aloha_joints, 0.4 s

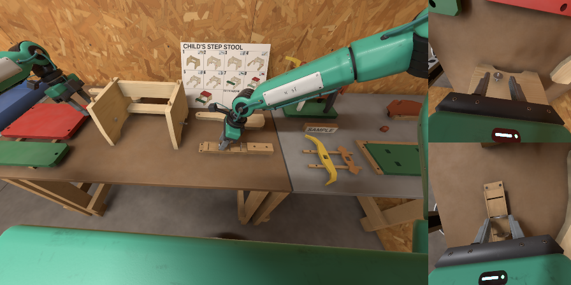R joints 114 17 -131 104 -62 36 155, 538 -1 40, -2 31 -95, 100 1 -1, 41. L joints 98 68 -99 72 -68 89 93, 609 545 130, -1 -32 -95, 100 -2 0, 44. Torso joints 601. Base. Camera 132 7 537, 63 4 -78, 6 -100 0
[1.711, 1.190, -1.721, 1.261, -1.193, 1.552, 1.616, 0.40, 1.988, 0.290, -2.294, 1.818, -1.078, 0.635, 2.706, 0.37, 0.601, 0.000, 0.000, 0.000]

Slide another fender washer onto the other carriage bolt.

[1.711, 1.190, -1.721, 1.260, -1.193, 1.552, 1.616, 0.40, 1.975, 0.277, -2.302, 1.809, -1.087, 0.619, 2.712, 0.37, 0.601, 0.000, 0.000, 0.000]
